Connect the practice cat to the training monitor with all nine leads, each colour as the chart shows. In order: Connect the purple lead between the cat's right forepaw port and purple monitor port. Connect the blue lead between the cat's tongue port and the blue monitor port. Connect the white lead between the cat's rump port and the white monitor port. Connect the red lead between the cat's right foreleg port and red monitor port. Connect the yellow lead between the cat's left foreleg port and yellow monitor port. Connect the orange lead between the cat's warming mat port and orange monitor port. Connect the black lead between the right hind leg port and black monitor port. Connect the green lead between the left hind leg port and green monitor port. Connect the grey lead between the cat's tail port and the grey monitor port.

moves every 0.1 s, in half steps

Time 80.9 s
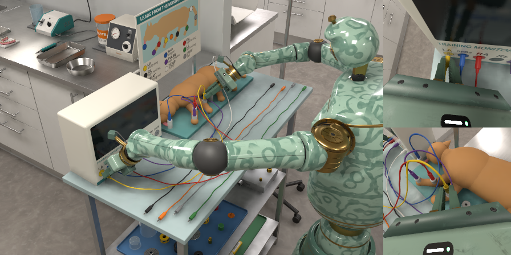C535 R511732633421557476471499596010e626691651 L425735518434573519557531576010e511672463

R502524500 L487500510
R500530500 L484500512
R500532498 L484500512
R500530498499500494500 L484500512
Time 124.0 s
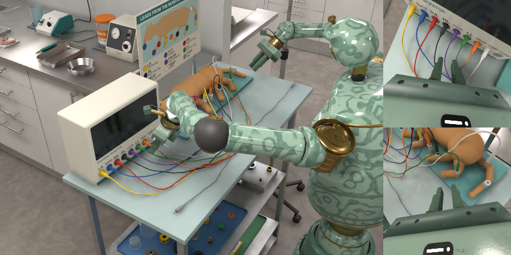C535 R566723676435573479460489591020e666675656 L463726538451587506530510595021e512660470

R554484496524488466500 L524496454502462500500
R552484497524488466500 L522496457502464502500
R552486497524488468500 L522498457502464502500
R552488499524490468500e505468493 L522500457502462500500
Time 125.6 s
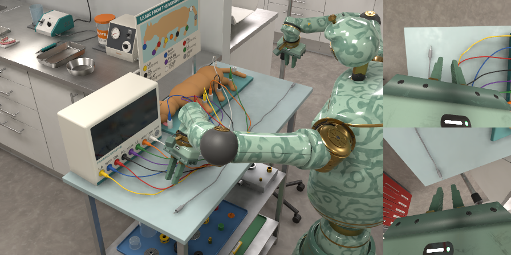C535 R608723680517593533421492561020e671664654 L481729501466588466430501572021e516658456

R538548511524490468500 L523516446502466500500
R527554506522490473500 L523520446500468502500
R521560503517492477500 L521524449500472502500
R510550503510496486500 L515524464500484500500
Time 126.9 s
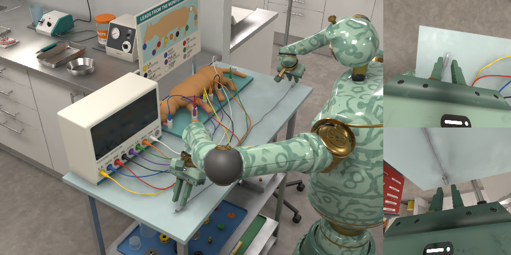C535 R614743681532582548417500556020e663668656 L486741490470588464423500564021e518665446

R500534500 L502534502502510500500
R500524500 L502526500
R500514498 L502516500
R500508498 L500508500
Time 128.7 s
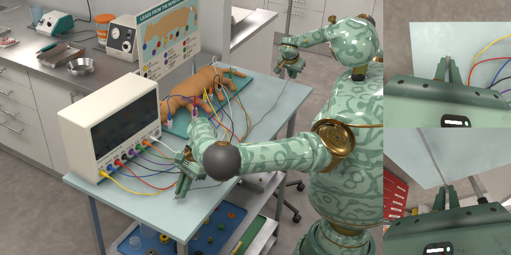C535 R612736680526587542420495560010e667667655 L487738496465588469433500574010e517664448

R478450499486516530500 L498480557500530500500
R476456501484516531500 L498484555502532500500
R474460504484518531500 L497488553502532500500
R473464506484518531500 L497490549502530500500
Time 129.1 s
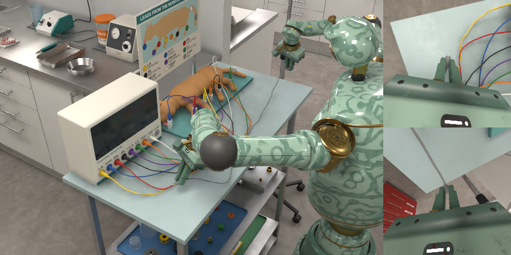C535 R605726680508596528432485572010e672667654 L486734510459588478453500588010e515661454

R471470508484516531500 L497492549500530500500
R471474510486516530500 L496492547500530500500
R469476510486516530500 L496494547502530500500
R467478511484516531500 L494494545502530500500
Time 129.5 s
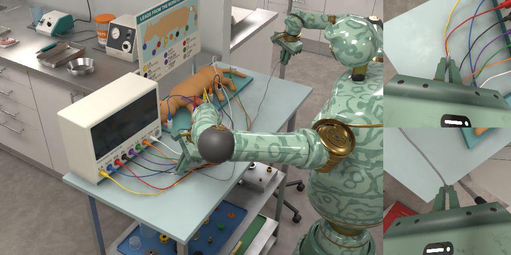C535 R599720682489598517446480581010e675669654 L485733520455588488474500597010e514660459

R465482513484518531500 L494494545502532500500
R466484515486518532500 L496494545502532500500
R465488513486516532500 L496494547502530500500
R465490513484516532500 L496494547502530500500
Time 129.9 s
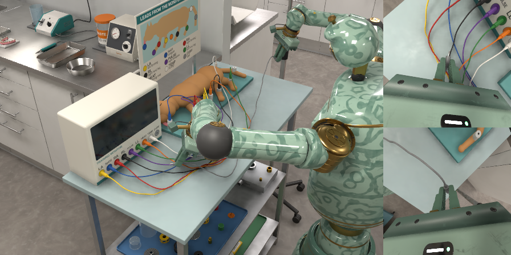C535 R591718685469595509461479590010e676670654 L483732530453588498496500600010e514660463

R464492517484516531500 L494496545502530500500
R462494517484516531500 L494496545500532500500
R462498515486516530500 L495496547500532500500
R462500517486518532500 L495496549502530500500
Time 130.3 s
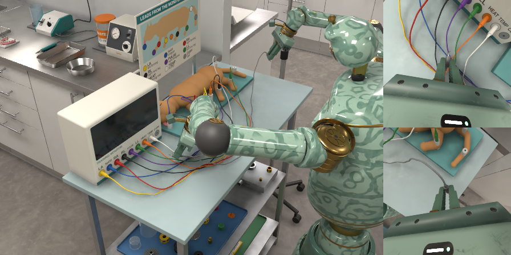C535 R583717689450586504477482596010e675672654 L482731540454588509519500598010e513660467

R462502519484518532500 L493496549502530500500
R460504520484516532500 L491496550502530500500
R458506520486516532500 L491498554502532500500
R457512522486516530500 L490498556502532500500
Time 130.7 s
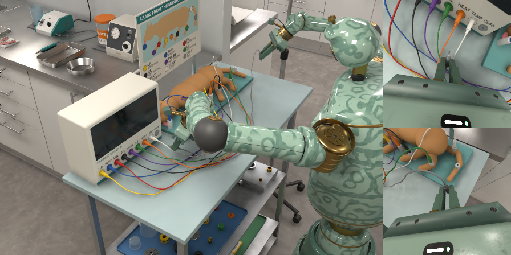C535 R574718694432573503493490599010e674675654 L480731551458589519541500591010e512661472

R455516524484516531500 L488498560502530500500
R451522525484516531500 L485500565502530500500
R449530527489514526500e465516507 L481500567502524500500
R451534527492510517500 L478502562502516500500
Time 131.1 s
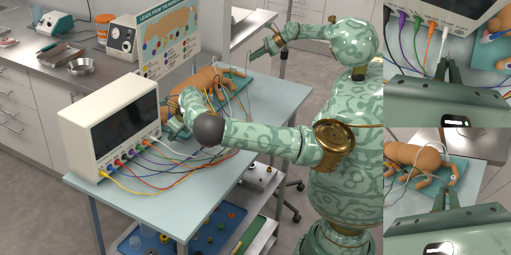C535 R564723700419559504505499600010e668679656 L476731564462589527557500582010e511663481

R461530524 L480502545
R474526514500502502500 L484502527
R486514504 L491500511
hold
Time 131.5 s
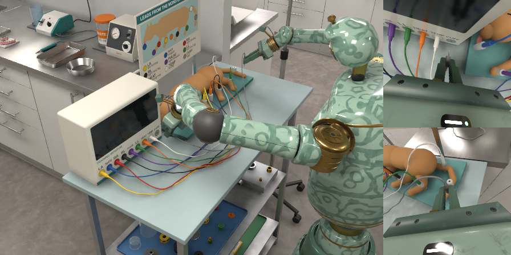C535 R559728703418557505506500600010e661682657 L473731570463589528559499581010e511665487

L502498500500500502500
hold
hold
R502498500 L500500498
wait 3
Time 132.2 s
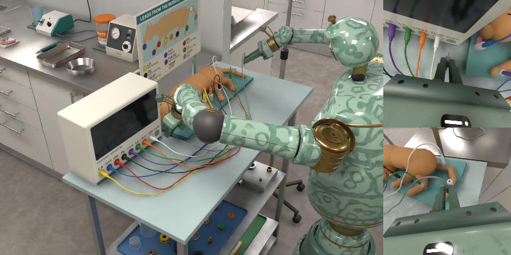C535 R559728703418558505506500600010e661682657 L473731569462588528559500581010e511665487

R480502503 L494506503500502500500
R462506505 L489512508
R451508509 L485518510500504500500
R455504508 L485516510
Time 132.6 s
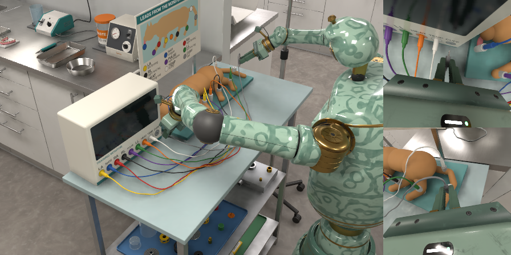C535 R553729704418558504506500600010e653683657 L471734571463588528560500580010e511667489

R471502506 L489510510
R484502504500500502500 L489502510
R496506501 L489500508
R500510500 L489500508
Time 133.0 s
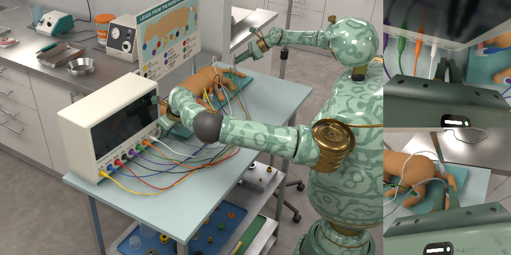C535 R548730705418557504506500600010e648685657 L468735573463588528560500580010e512669492

R502512500 L489500508
R502514498 L491498507
L495498505
hold
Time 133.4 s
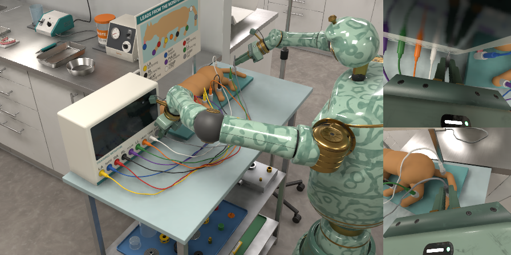C535 R548732705418556505506500600010e648686656 L467735574463589528560500580010e512670494

R500504498
hold
R500506498 L496498503
R500512498 L493498507
R500520498 L487498510
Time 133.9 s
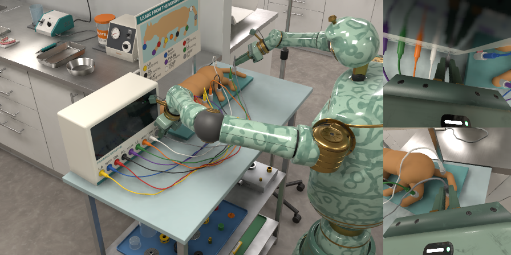C535 R548732705417556505506500600010e648686656 L467735574463589528560500580010e512670494

R500526498 L486498512
R500530498 L486498512
R500534498 L484500514
R500528498 L484500512503502504500
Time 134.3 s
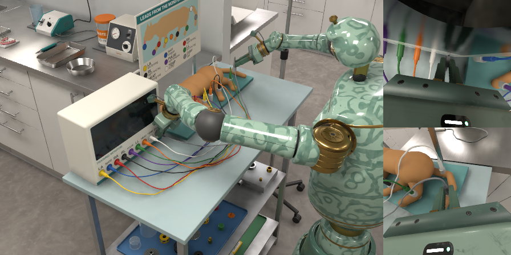C535 R548733705417555506506499600010e648688656 L466735575464589527560500580010e512671497

R500530498
hold
L489498510
hold
hold
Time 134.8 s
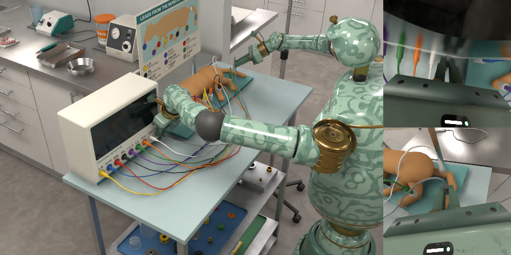C535 R548733705416554506506499600010e648688656 L465735575464589528561500580010e512671497

R500512498 L496498503
R500496498 L504498497
R500492498 L506498497
L506498497
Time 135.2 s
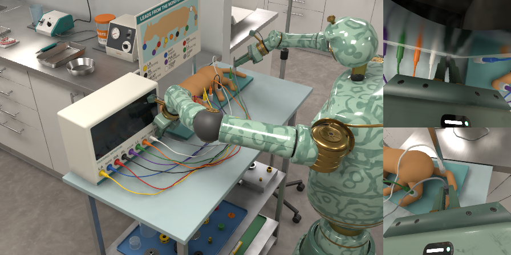C535 R548733705418557504506500600010e648686656 L465735575462588528561500580010e512671495

L506498497
hold
R502496498500500500500 L502498498500500500500
hold
hold
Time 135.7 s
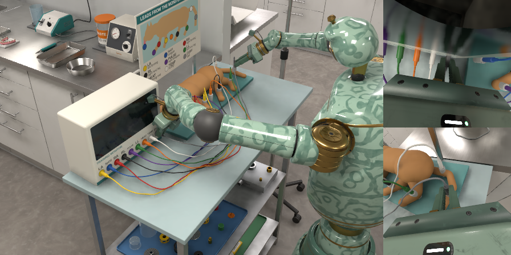C535 R548733705419558504506500600010e647686656 L465735575462588528561500580010e512671495

hold
R502498498500500502511 L502498498500500500510
hold
hold
hold
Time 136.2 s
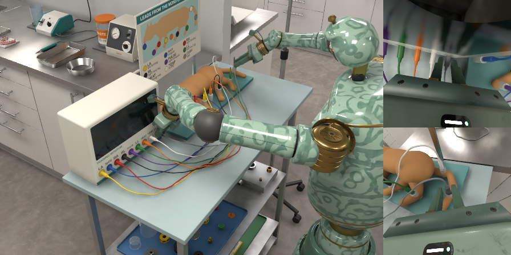C535 R548733705418557505506500600021e647686656 L465735575462588528561500580020e512671495

R502500500 L502498500
R512490498 L507490495
R524478499 L513478490
R542464496 L518462485
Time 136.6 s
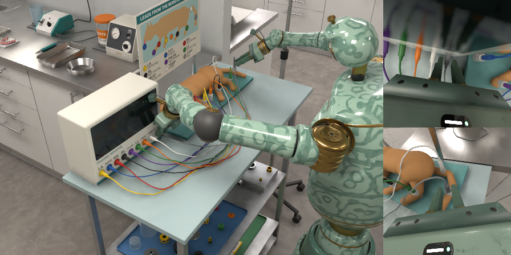C535 R550731705418557505506500600021e650685657 L466733574462588528561500580020e512669494

R554454494 L526450480
R564440493 L537440473
R567428489 L543438464
R563424487 L547444461
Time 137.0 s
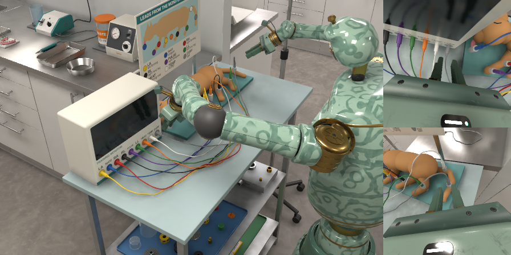C535 R563719703418557505506500600021e665679656 L473722569462588529561500580020e512661485

R555430486 L547452461
R543444490 L538464468
R529460492 L529476478498500498500
R518474496 L518486487
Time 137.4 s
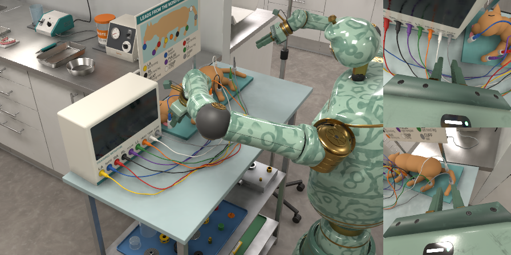C535 R572707701418557505506500600021e674676654 L482714563462588529561500580020e513655477

R508486499 L507492493
L503498495
hold
hold
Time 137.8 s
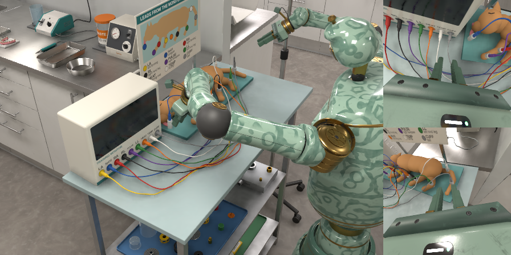C535 R573706701418557504506501600021e675676654 L483713562463588528561500580020e514654476

R502498500
hold
hold
hold
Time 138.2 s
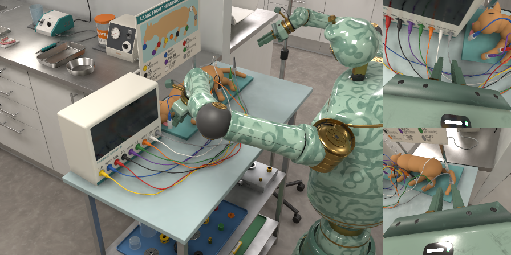C535 R573706701418557504506501600021e675676654 L483713562463588528560500580020e514654477

hold
hold
hold
hold
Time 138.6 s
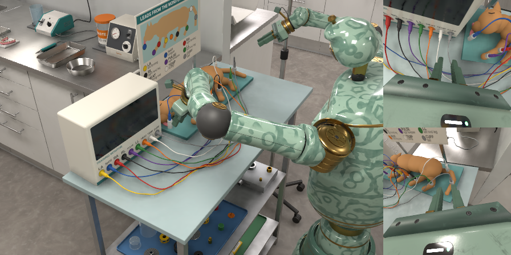C535 R573706701418557504506501600021e675676654 L483713562463588528560500580020e514654477

done
